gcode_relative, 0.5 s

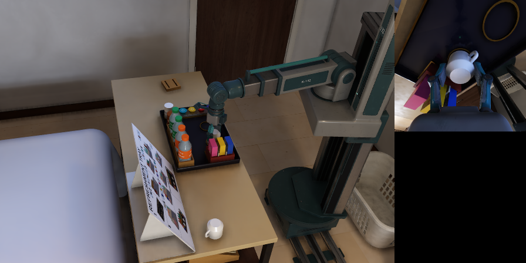R 584 204 55, 0 0 -100, -51 -86 0, 57. Base. Camera 703 1532 1225, -3 -75 -66, -100 0 4

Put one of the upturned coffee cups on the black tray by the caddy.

G91 G1 X-0.1 Y-0.1 Z-7.2 A0.0 B0.0 C0.0 S51.6
